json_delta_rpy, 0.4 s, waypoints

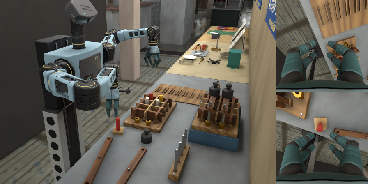R 258 -50 120, -1 0 -100, 38 -92 -1, 37, tips 18 -27 131, 19 27 131, -19 27 131, -19 -28 131. L 272 493 219, 0 1 -100, 94 -35 0, 28, tips 18 22 131, 19 -22 131, -19 -22 131, -19 21 131. Base. Camera 795 -1005 693, -36 85 -39, 92 39 0

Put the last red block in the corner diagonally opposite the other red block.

{"right": {"position": {"x": 0.1, "y": 5.6, "z": 0.2}, "rotation": {"roll": -0.4, "pitch": 0.0, "yaw": 0.0}, "thumb": {"thumb_x": 0.0, "thumb_y": -0.3, "thumb_z": -0.2}, "index": {"index_x": 0.0, "index_y": 0.1, "index_z": 0.0}, "middle": {"middle_x": 0.0, "middle_y": 0.6, "middle_z": -0.5}, "ring": {"ring_x": 0.0, "ring_y": 0.3, "ring_z": 0.0}}, "left": {"position": {"x": 0.1, "y": 6.2, "z": -3.1}, "rotation": {"roll": -0.4, "pitch": 0.0, "yaw": 0.0}, "thumb": {"thumb_x": 0.0, "thumb_y": 0.4, "thumb_z": 0.0}, "index": {"index_x": 0.0, "index_y": 0.3, "index_z": -0.1}, "middle": {"middle_x": 0.0, "middle_y": 0.2, "middle_z": -0.1}, "ring": {"ring_x": 0.0, "ring_y": 0.1, "ring_z": 0.1}}, "base": {"forward": 0.1, "left": 1.1, "turn_left": -0.1}}
